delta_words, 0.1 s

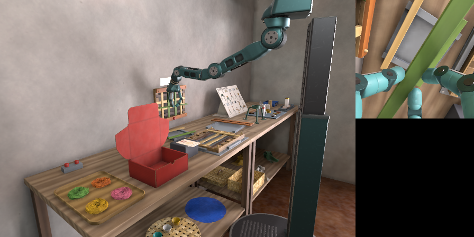R -33 274 1564, 0 100 0, 63 0 -78, 23, tips 0 -23 152, 16 9 151, -16 9 151. Base. Camera 492, -1 23 97, 100 3 0

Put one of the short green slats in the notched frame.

R right 11 down 11 near 6 cw 3 close 15t500510496i499493498m501493498 B500500500
